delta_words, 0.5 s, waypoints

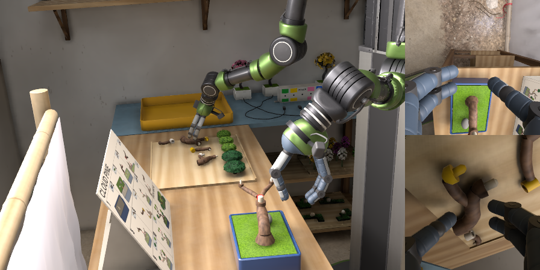R -74 684 1879, -42 90 -11, -14 -18 -97, 38, tips 0 -28 146, 12 27 147, -12 27 147. L 166 468 899, -13 98 -12, -99 -14 -4, 36, tips 0 27 145, 12 -25 146, -12 -26 146. Base. Camera 734, -2 34 94, 100 6 0

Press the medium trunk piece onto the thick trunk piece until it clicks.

R left 11 down 22 near 2 tipaway 0 close 16t500508500i500490500m500492500 L right 0 open 1t500500500i500500500m500500500 B500500500
